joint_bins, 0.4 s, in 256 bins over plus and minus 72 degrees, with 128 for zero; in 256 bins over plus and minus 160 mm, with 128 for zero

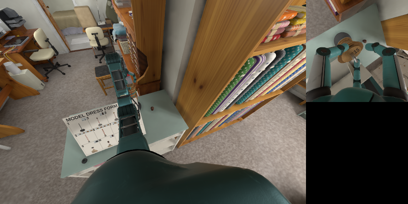R joints 5 55 80 2 -99 139, 656 -105 1058, 3 -40 -91, -87 -46 18, 49, tips 0 -33 153, 29 16 153, -28 16 152. Torso joints 655. Base. Head -24 52. Camera 99 -31 1543, 56 -25 -79, -41 -91 0

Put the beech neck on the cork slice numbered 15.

126 140 124 128 118 128 76 128 130 128 125 127 127 130 127 128 128 128 128 128 128 128
